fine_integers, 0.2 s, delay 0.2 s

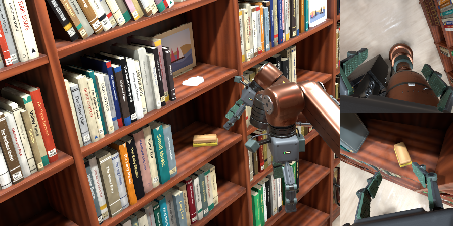R 502 -537 131, 64 -13 -76, -18 -98 1, 85. L 432 232 289, 0 -1 -100, 0 -100 1, 138. Camera 629 1240 1027, 6 -90 -42, -99 0 -13
50232,-53695,13085,28623,-2593,10671,8489,43158,23160,28889,31310,-1,41,13800

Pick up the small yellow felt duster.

53507,-57059,9163,27051,-3197,13486,8487,43231,23658,28867,31407,19,7,13800
